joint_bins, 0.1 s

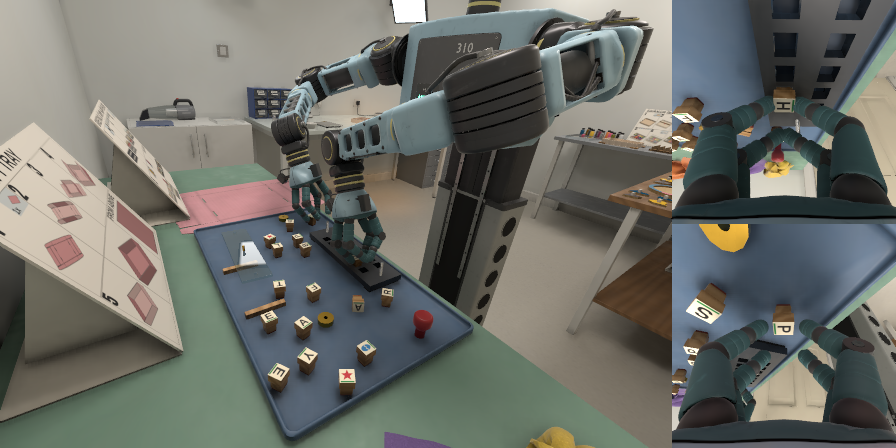R joints 53 68 -83 121 -93 64 21, 320 -171 44, -19 38 -91, -90 -44 0, 30, tips 19 -23 131, 19 23 131, -19 23 131, -19 -23 131. L joints 80 10 -110 101 -102 96 -84, 343 66 49, -1 42 -91, -100 -2 0, 13, tips 18 15 129, 19 -15 130, -19 -5 127, -19 5 127. Torso joints 726. Base. Camera 671 471 374, -49 -75 -44, -85 52 6

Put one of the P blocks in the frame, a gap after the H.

128 128 128 128 128 128 128 63 128 130 128 128 123 128 128 126 128 128 132 128 128 128 128 128 128 128 128 0 128 133 131 128 122 134 128 123 132 128 133 133 128 128 128 128
